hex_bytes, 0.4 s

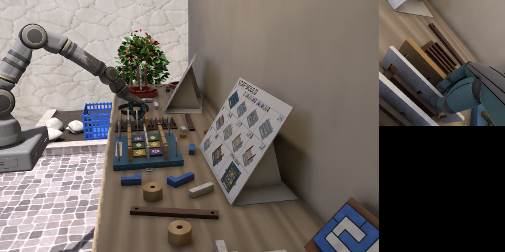R -230 437 1433, 0 100 0, 98 0 18, 2, tips 12 32 104, 17 47 105, 3 46 104. Base. Camera 490, 0 32 95, 100 0 0

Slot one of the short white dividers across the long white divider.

7CA80755F8027FC853FE2800800800800800800800800800800800800
